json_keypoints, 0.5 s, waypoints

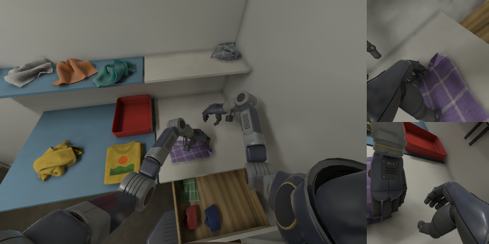R 557 -250 876, 0 5 -100, 65 76 3, 40, tips 15 19 124, 21 74 125, 4 74 125, -12 75 121, -28 76 109. L 474 -167 774, 0 -1 -100, -3 100 -1, 80, tips 15 1 122, 21 -94 123, 5 -93 123, -13 -83 122, -28 -85 109. Base. Head -10 52. Camera 112 -19 1491, 60 -10 -79, -17 -98 0
{"right": {"points": [556.9, -255.2, 996.2, 537.1, -272.3, 875.3, 576.1, -226.8, 877.4], "thumb": [14.9, 19.2, 124.1], "index": [20.9, 74.2, 125.5], "middle": [4.0, 74.2, 125.2], "ring": [-12.3, 74.8, 121.3], "little": [-27.6, 76.5, 109.4]}, "left": {"points": [474.0, -165.7, 893.8, 472.7, -117.2, 773.3, 475.3, -216.7, 774.4], "thumb": [15.1, 0.8, 122.4], "index": [20.9, -94.1, 122.9], "middle": [5.1, -93.3, 122.7], "ring": [-12.9, -83.0, 121.5], "little": [-27.7, -84.7, 108.9]}, "base": [0.0, 0.0, 0.000], "head": [-0.174, 0.906]}

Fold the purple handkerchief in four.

{"right": {"points": [557.4, -255.2, 995.9, 537.6, -272.3, 875.0, 576.5, -226.9, 877.1], "thumb": [14.8, 19.2, 124.2], "index": [20.9, 74.0, 125.4], "middle": [4.1, 74.2, 125.1], "ring": [-12.2, 74.9, 121.3], "little": [-27.8, 77.1, 108.8]}, "left": {"points": [474.6, -174.0, 891.8, 474.3, -165.2, 771.7, 474.8, -185.2, 771.9], "thumb": [17.8, -50.8, 114.6], "index": [20.9, -57.1, 121.1], "middle": [4.1, -69.4, 122.7], "ring": [-12.9, -72.7, 121.5], "little": [-27.4, -75.0, 109.0]}, "base": [0.5, 0.2, 0.000], "head": [-0.172, 0.903]}
